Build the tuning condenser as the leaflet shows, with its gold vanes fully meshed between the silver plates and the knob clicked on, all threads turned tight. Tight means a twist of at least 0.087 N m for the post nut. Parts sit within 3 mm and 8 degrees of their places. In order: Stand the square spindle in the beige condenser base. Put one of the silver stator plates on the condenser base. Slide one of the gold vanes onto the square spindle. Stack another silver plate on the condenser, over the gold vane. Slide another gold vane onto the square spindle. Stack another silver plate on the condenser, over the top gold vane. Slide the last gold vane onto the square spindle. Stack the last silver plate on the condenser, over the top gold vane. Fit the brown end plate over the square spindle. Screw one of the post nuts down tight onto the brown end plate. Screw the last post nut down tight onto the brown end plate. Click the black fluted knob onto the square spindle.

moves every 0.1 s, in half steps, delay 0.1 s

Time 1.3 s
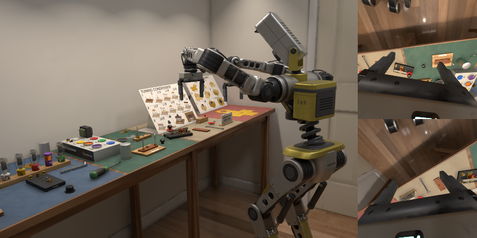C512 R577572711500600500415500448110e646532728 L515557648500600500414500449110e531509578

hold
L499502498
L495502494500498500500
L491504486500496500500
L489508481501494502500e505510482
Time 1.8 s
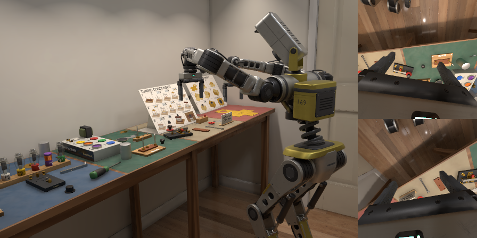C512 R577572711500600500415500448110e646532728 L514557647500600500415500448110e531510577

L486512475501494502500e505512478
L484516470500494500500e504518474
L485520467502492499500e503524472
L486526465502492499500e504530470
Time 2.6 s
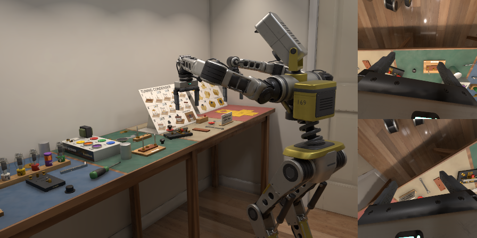C512 R577572711500600500415500448110e646532728 L508567634501600503420502440110e532520566

L500544485499500498500e495544485
L504544494500502496500e490548493
L506542499500504496500e490544498
L510540507499506498500e488542503
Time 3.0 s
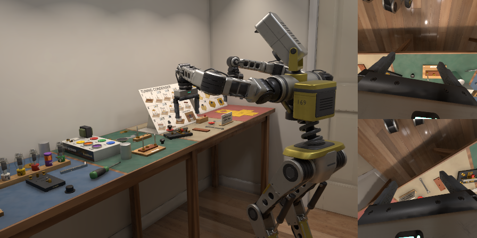C512 R577572711500600500415500448110e646532728 L509576632504600503420505440110e531530563

L509538511500508500500e487542506
L511534515500510500500e487536510
L510530517498512501500e485528516
L511526519496512502500e484524518
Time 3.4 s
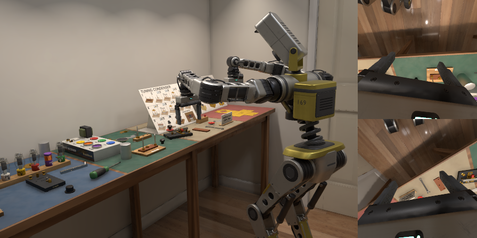C512 R577572711500600500415500448110e646532728 L511584634504600503416505445110e529538564

L511520519499510503500e485522516
L510516517499510503500e489518514
R500500500 L508512516499510503500e490510516
L507510515499508503500e489506514
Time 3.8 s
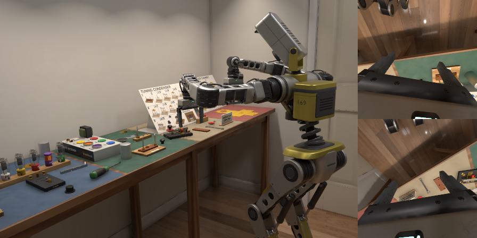C512 R577572711500600500415500448110e646532728 L513588638502600501412502452110e526543567

L505506511499506503500e493506508
L502504508499504503500e495504509
L501502506e498502505
Le498502501
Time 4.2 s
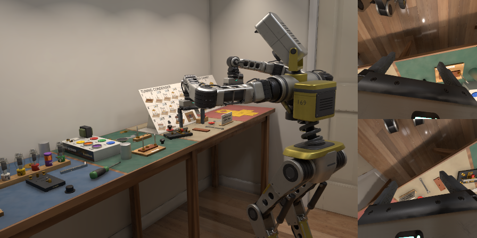C512 R577572711500600500415500448110e646532728 L514590641500600500410500456110e525544570

L500500500
hold
hold
hold
B508500494
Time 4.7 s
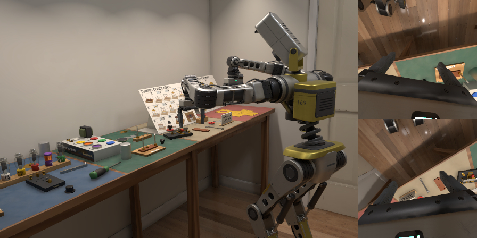C512 R577572711500600500415500448110e646532728 L514590641500600500410500456110e524544570

B522500484
L499502503500502500500 B537499473
L498502505 B549498464
B555498459
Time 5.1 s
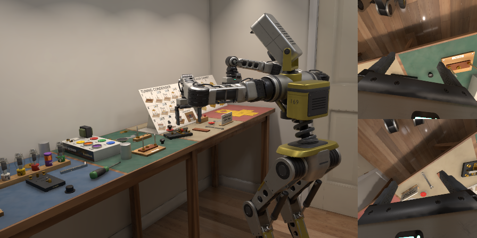C512 R577572724500600500412500453110e646532735 L509590657500600500408500462110e518544582

L500500504 B555498459
R501500502 B550498463
B539499471
B524500482
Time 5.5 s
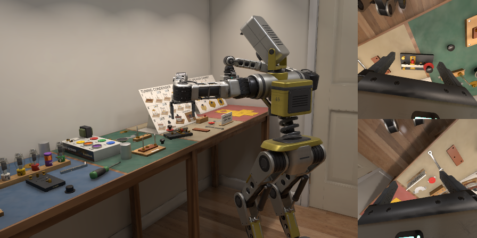C512 R578572752500600500407500464110e648532754 L503590694500600500404500473110e503545618

R499498494 L501500493 B509500495
B503500509
B507500522
L498500501 B515500535
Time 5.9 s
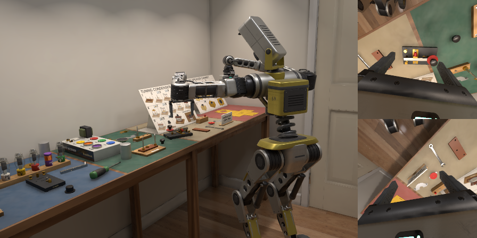C512 R577572755500600500407499464110e648532760 L502590697500600500404500473110e500544627

R497502503 B521501547
L497500499 B525501558
R497500497 L498500496500498500500 B529502566
B532502572
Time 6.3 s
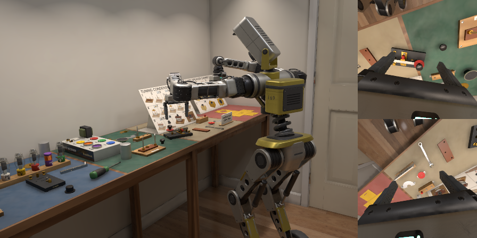C512 R559572755500600500413500450110e631532769 L493590687500600500409500459110e502544618

B533502575
B532502576
B531502574
B530502570
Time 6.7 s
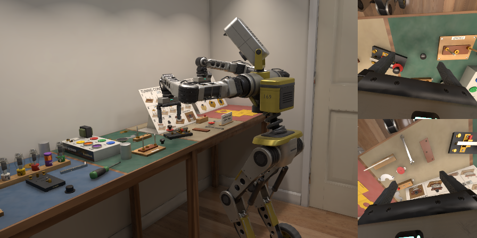C512 R533572750500600500426500432110e601532779 L485590669500600500421500439110e509544603

B527502563
B523502554
B518501543
B513500530
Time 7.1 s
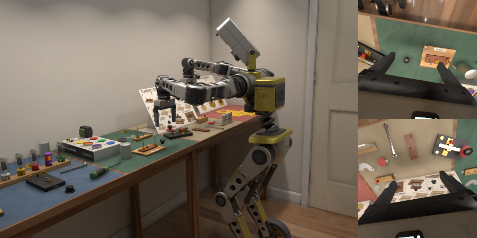C512 R513572742500600500440500420110e573532783 L480590653500600500433500426110e516544592

R501500502 L501500502 B507500517
R503500503 L500500504
hold
hold
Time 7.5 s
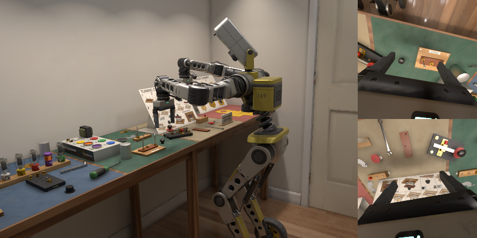C512 R509572739500600500444500417110e564532783 L480590649500600500436500423110e519544589

hold
L499500498500502500500
hold
hold
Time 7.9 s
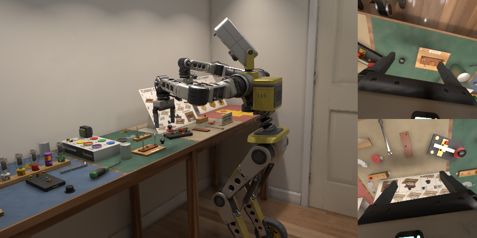C512 R509572739500600500443500418110e565532783 L480590649500600500436500423110e519544589

hold
L490500511500500500460
L476500524500500500460
L456500547500500500460
L438502566500498500462
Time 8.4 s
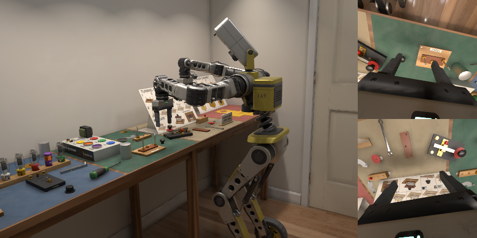C512 R509572739500600500443500418110e565532783 L477590652500600500436500423070e516546592

L424502583
L418500589500498500500
L415500592
L415502592499498503500e444506612
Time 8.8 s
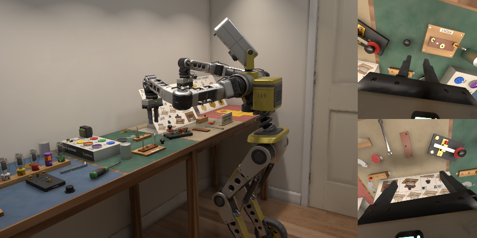C512 R509572739500600500443500418110e565532783 L462590668501600500437501423032e500552609

L416510589499498503500e456498610
L421520582
L437548564501498502500
L457570544
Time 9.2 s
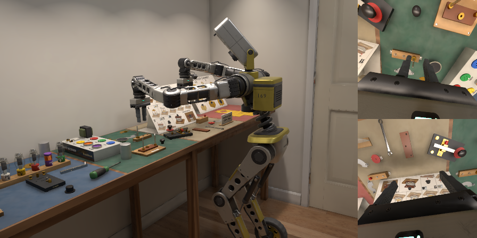C512 R509572739500600500443500418110e565533783 L444592687501600500438500422032e490553634

L477566522
L490546507
L497522499
hold
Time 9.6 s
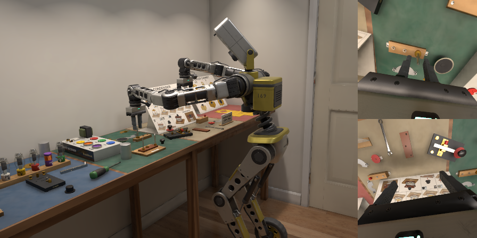C512 R509572739500600500443500418110e565532783 L438604693501600500438500421032e489557642

hold
hold
L498510501
L496520500500502500500
L497526499
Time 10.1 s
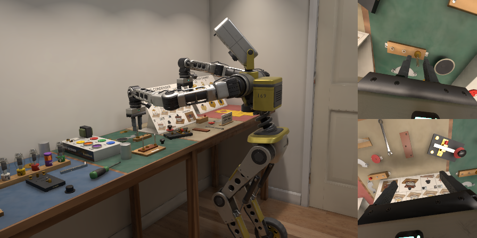C512 R509572739500600500443500418110e565533783 L438606693500600500438500421032e489558642

L498524501
L500518500
L500510500
hold
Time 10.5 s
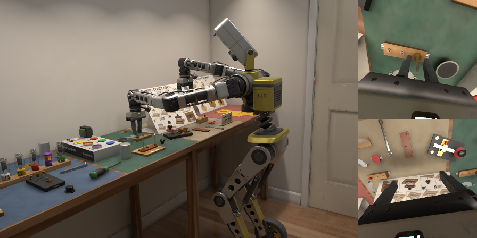C512 R509572739500600500443500418110e565533783 L438611693500600500438500422032e489560643

hold
L500500500500500500468
hold
hold
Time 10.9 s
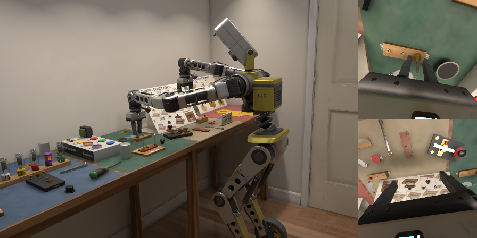C512 R509572739500600500443500418110e565533783 L438611693500600500438500422014e489560643

hold
L500496500
L500480500
L500462500
L500454500
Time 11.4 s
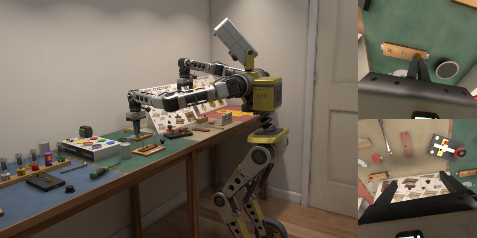C512 R509572739500600500443500418110e565533783 L438610693500600500438500422006e489559642

L500456500
L500472500
hold
hold
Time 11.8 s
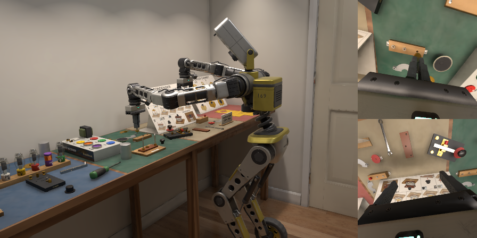C512 R509572739500600500443500418110e565533783 L438601693500600500438500422006e489556643

hold
L504486494
L507474481
L517470450
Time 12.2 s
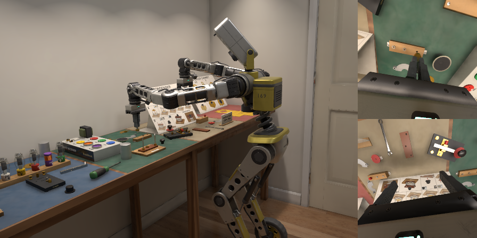C512 R509572739500600500443500418110e565533783 L438599692500600500437500422006e489556642

L528476421e517490413
L534486403500498500500e526488398
L538494397
L541498389
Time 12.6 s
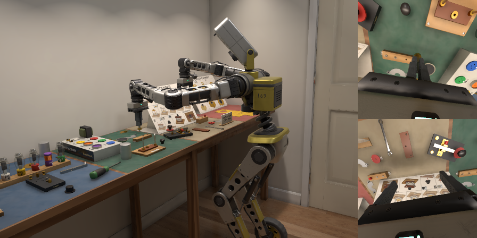C512 R509572739500600500443500418110e565532783 L444595675499600500438500421006e492554626

L542500381
L540500387
L534506403
L525524431500498500500
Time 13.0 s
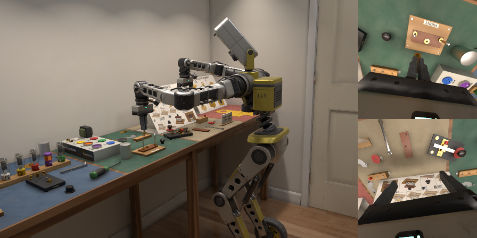C512 R509572739500600500443500418110e565533783 L453595651499600500438500421006e504551604

L516542458
L506540480
L501530493
hold
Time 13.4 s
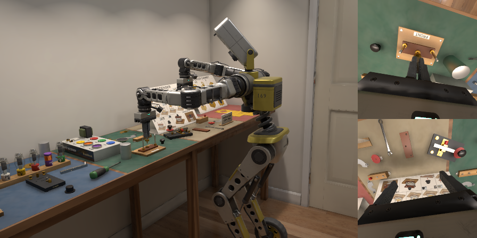C512 R509572739500600500443500418110e565533783 L456603643500600500439500421006e511549596

L500504500
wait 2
L498504501
L498508501499502498500
L500510500
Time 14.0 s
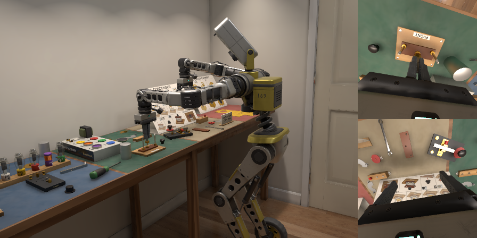C512 R509572739500600500443500418110e565532783 L456604643499600500439500421006e511549596

L500510500
hold
L500502500
hold
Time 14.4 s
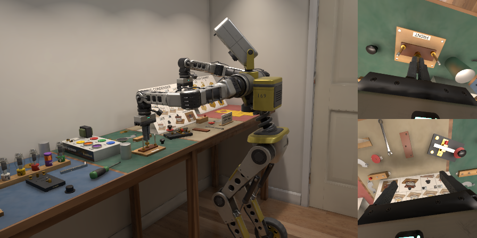C512 R509572739500600500443500418110e565532783 L456606643500600500438500421006e511550596

hold
L500506500
L500512500
L500512500
L500508500
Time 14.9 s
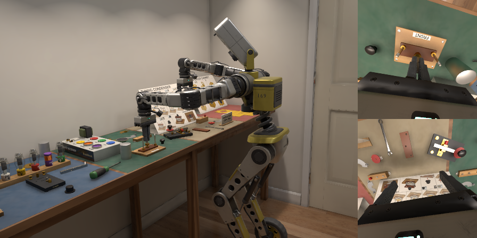C512 R509572739500600500443500418110e565532783 L456608643500600500438500421006e510550596

hold
hold
hold
L500500500500500500520
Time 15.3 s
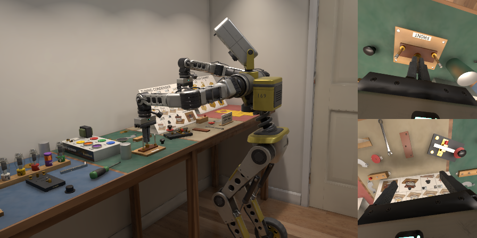C512 R509572739500600500443500418110e565532783 L456609643500600500438500421006e510550596

hold
hold
hold
R505500506500500500460 L500490500
R514502520500500500460 L500472500
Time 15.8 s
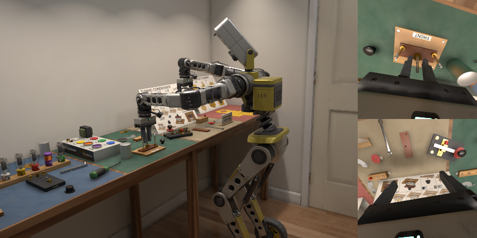C512 R509572739500600500443500418110e565532783 L456609643500600500438500421026e510550596

R529504544498500496460e534488540 L500442500
R548508570494500492460e551490558 L501412502
R563508590492500488462 L501408502
R573512601491500486500e574510569 L501430502
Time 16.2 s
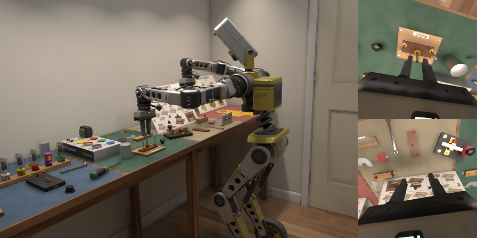C512 R515573748502600498443500418041e571531791 L456597643500600500438500421026e510548596

R574512604491500484500e585500564 L500460500
R575510606491500484500e582500555 L500484500
R575510606491500484500e583496546
R574510604491500484500e581498538
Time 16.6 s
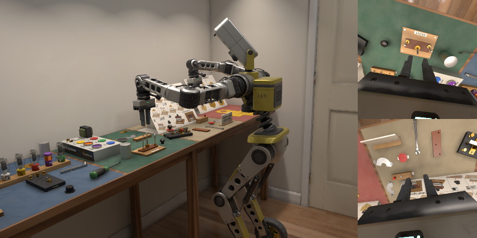C512 R531575771512599491443500418032e589532805 L456587643500600500438500421026e509548597

R567508601491506486500e572496528
R552510599491516486500e557494518
R528508589490534487500
R492508570488558488500
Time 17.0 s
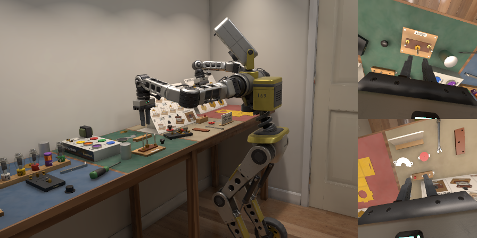C512 R545577793522596483439500421032e604532812 L456587643500600500438500421026e509548597

R464506556489574490500
R447506548487584491500
R441506545486588493500
R438506546486588498500
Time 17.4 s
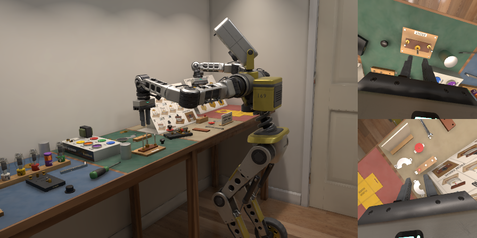C512 R539579806515592463408500461032e601534811 L456587643500600500438500421026e509548597

R436504547485588500500
R435504550484588503500
R434506552485590507500
R433504555486590509500
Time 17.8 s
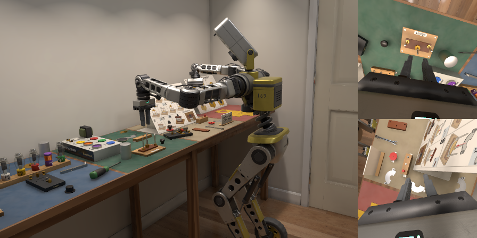C512 R526580816487586451403500525032e596538810 L456587643500600500438500421026e509548597

R434504557487588510500
R433504560491588513500
R434504563493590514500
R437502564494590516500e528498509
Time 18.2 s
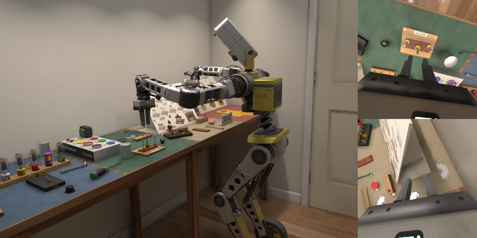C512 R512581829452580463439500579032e599541811 L456587643500600500438500421026e509548597

R440508565497588517500e520494504
R442518566499588518500e504492500
R448542559502580514500e483494492
R458570548504566509500e460500485
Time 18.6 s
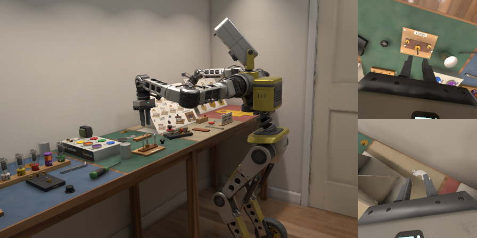C512 R499584843431573500501501600032e602541812 L456587643500600500438500421026e509548597

R471594533503546503500e454520482
R484604518501526502500e459534483
R493596508501512502500e472544487
R496568502
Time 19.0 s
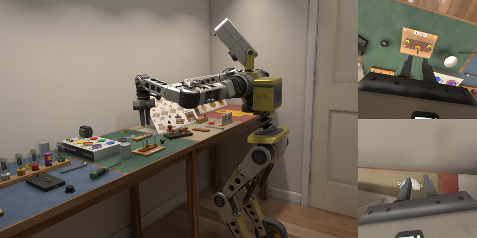C512 R493602851433570526537501593032e593545809 L456587643500600500438500421026e509548597

R499538498502500499500
hold
hold
hold
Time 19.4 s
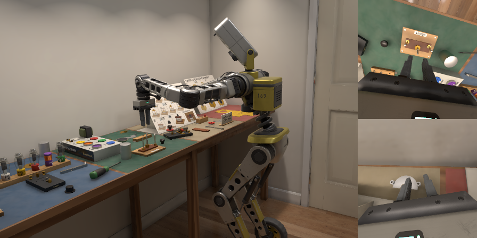C512 R492611851434569528538500592032e591550808 L456587643500600500438500421026e509548597

R499512498
R498524496
R498532496
R499528498
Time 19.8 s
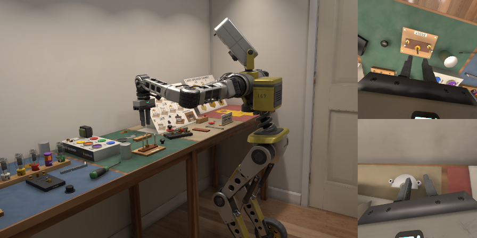C512 R492615850434570527538500592032e590551807 L456587643500600500438500421026e509548597

R499520498
R500510500
hold
hold
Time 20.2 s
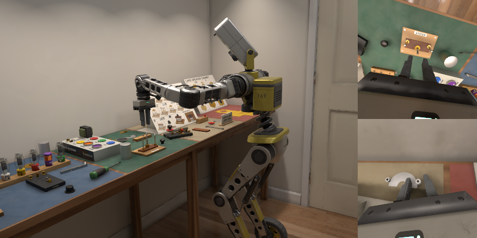C512 R492618850434570527538500592032e589554807 L456587643500600500438500421026e509548597

R500500500499500498475
hold
R499500498500500500500
hold
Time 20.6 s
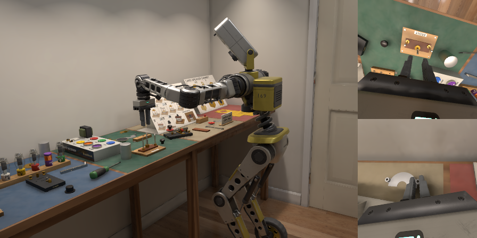C512 R492618850434570527538500592011e589554807 L456587643500600500438500421026e509548597

R500498500
R501488502500500500495
R501474502
R500466500
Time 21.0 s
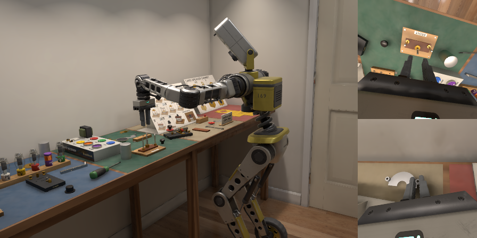C512 R492617850434570527538500592011e590554807 L456587643500600500438500421026e509548597

R499468498
R500480500
hold
hold
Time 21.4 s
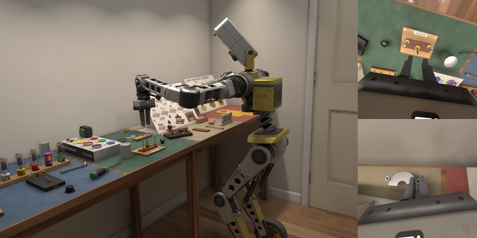C512 R492611850434570527538500592011e591550808 L456587643500600500438500421026e509548597

hold
R515500500500504500500
R535500499500508500500
R562500500500514500500e555464523
R585502498500518500500e580474529
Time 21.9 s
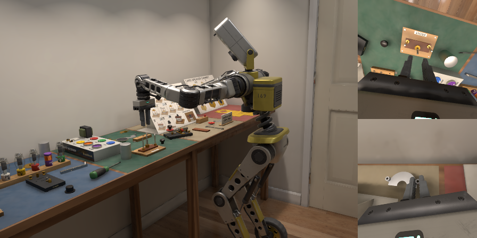C512 R495611850435570529541500591011e594547809 L456587643500600500438500421026e509548597

R593500497500520500500e594486527
R596498498500522500500e593494521
R596498498500522500500e588496514
R596500498498522501500
